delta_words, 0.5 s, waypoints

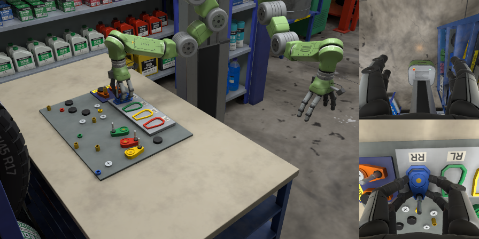R -265 774 1359, 0 100 0, 62 0 -78, 35, tips 18 -26 146, 18 25 146, -18 20 145, -18 -21 145. L 533 750 1176, 0 100 0, -86 0 -51, 126, tips 18 74 147, 18 -74 147, -18 -74 147, -18 74 147. Base. Camera 826, -1 55 83, 100 1 0

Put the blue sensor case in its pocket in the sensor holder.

R left 1 down 6 away 1 tipaway 0 open 6t500497500i500503500m500503500r500497500 L right 0 tipaway 0 B500500500
